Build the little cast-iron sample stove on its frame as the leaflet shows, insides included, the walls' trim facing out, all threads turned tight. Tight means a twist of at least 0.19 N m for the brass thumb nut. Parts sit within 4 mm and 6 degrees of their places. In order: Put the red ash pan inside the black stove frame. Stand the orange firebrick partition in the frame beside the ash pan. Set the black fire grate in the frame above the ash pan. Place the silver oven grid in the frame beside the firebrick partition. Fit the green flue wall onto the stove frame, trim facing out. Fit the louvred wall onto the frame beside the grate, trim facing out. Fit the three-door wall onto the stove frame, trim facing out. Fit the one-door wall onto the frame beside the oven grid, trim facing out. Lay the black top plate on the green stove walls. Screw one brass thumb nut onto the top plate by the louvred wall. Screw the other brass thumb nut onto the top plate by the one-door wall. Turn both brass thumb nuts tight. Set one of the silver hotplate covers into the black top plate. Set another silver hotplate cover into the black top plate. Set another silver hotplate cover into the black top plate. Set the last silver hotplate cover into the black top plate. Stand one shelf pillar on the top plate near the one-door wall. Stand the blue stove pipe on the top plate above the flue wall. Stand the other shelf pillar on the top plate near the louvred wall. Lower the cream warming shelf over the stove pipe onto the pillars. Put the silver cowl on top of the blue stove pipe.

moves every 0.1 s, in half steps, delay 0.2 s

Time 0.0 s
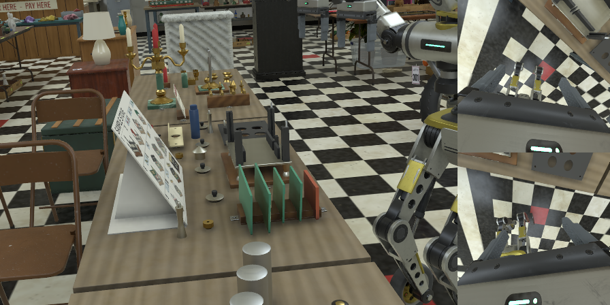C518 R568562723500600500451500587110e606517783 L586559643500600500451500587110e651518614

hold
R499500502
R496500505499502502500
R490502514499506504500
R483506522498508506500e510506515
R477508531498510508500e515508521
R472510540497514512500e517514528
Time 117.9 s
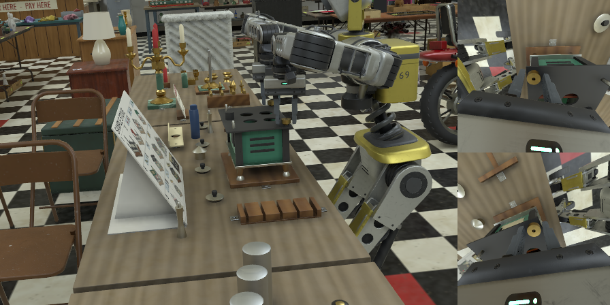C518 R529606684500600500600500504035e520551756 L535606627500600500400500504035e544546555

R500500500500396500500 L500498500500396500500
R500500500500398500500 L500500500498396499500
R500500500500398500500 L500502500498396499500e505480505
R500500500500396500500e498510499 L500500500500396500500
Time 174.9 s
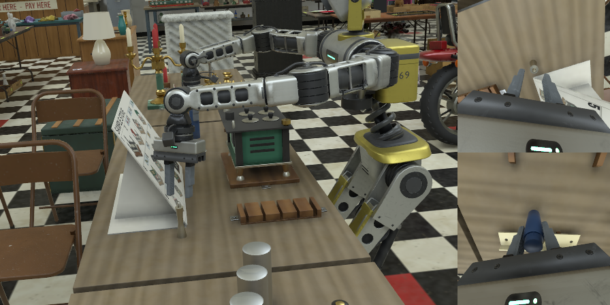C518 R461632745500600500537500407033e528565769 L466624547494599484408500540038e542565554

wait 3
R501476498
R502450494
R505432468
R511428439e491466487
R516430413
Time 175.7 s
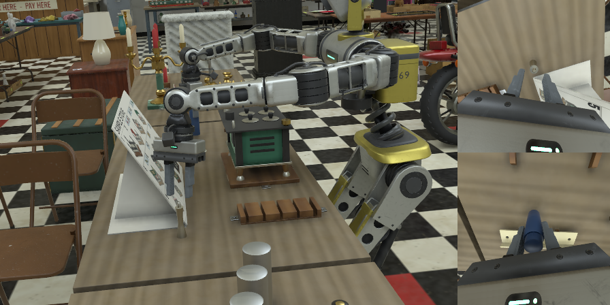C518 R461628745500600500537500407033e529563769 L466624547494599484408500540038e542565554

R519434400
R523438394
R527438393
R531438396
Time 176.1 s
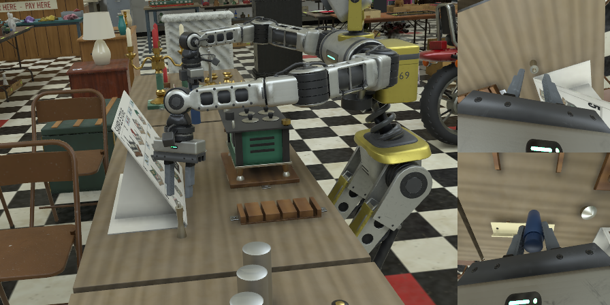C518 R464614731500600501537501407033e526557765 L466624546494599484408500540038e542565553

R533438397
R533438395e478460446
R533438395e479458440
R537440396e480462436
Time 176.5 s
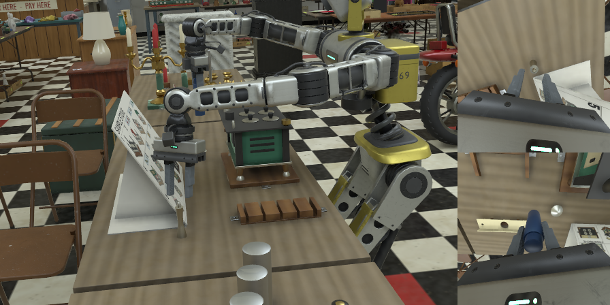C518 R470599705500600501537501407033e521550756 L466624547494599484408500540038e542565554

R541446397e483464433
R547450397
R552454396
R557460398498500499500
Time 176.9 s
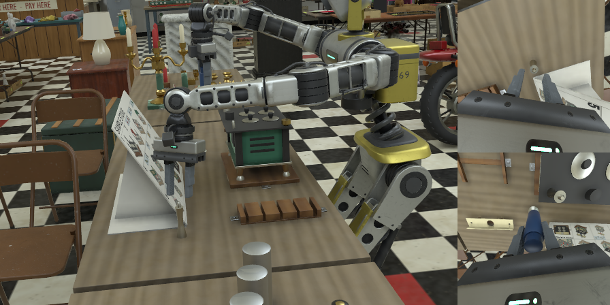C518 R478586682500600501537501407033e516542742 L466624547494599484408500540038e542565554

R560468402
R552482417
R540500436
R522522465
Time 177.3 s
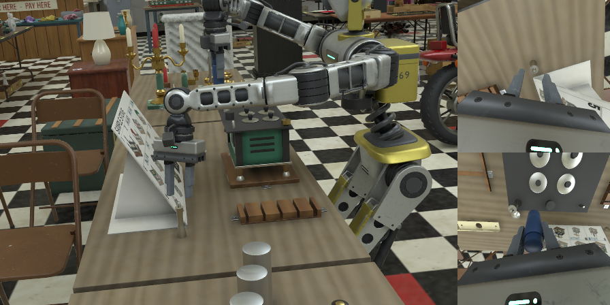C518 R490577660500600500537500407033e515535727 L466624547494599484408500540038e542565554

R508534488
R501526498
R500510500
hold
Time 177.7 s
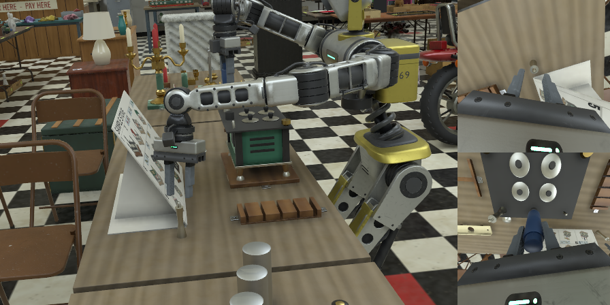C518 R496581651500600500537500407033e514536720 L466624547494599484408500540038e542565554

hold
hold
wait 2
R499508502 L499518496
R501516502 L496538493499498502500
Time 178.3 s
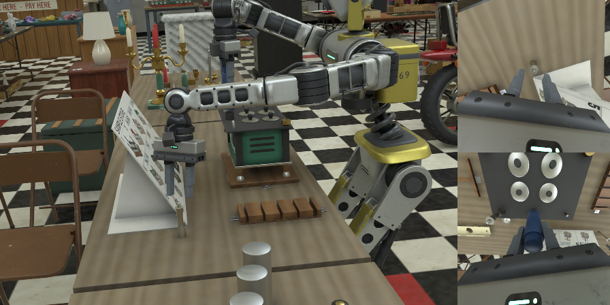C518 R496582651500600500537500407033e514536721 L466624547494599484408500540038e542565554

R499520502 L496550491
R500518500 L496552491
L496546493
L495538495
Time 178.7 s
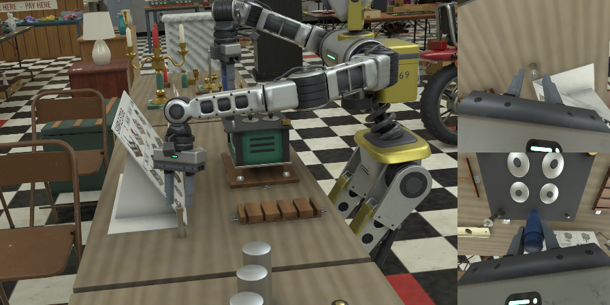C518 R496585651500600500537500407033e513538721 L466631545493598484408500539038e541568554

L499520498
R500500500
hold
L500500500498500499463
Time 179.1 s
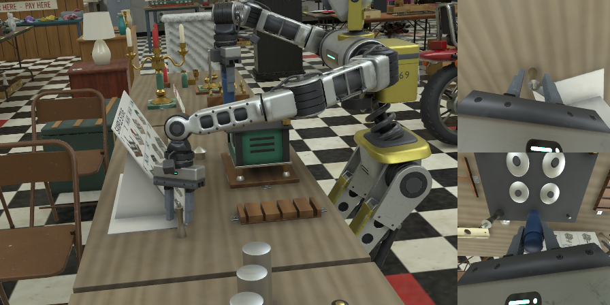C518 R496586651500600500537500407033e513538721 L465639544493598484408500539038e540572556

hold
hold
hold
hold
